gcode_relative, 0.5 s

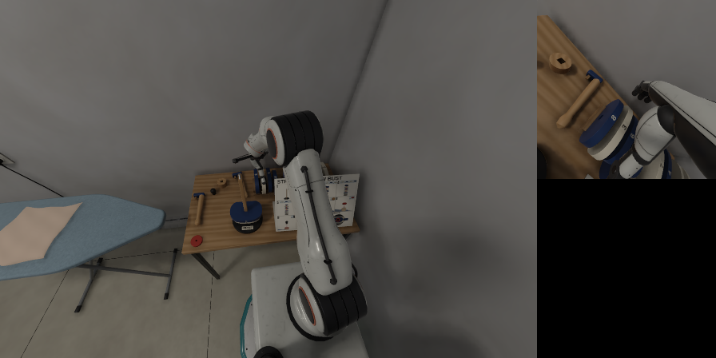R 720 104 152, -14 -21 -97, 98 11 -16, 136, tips 21 -43 158, 30 175 158, 6 175 159, -18 176 154, -42 172 126. Base. Camera 19 147 920, 64 -8 -77, -13 -99 0

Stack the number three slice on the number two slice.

G91 G1 X-0.4 Y-1.2 Z-74.7 A0.9 B0.1 C0.0 S136.3
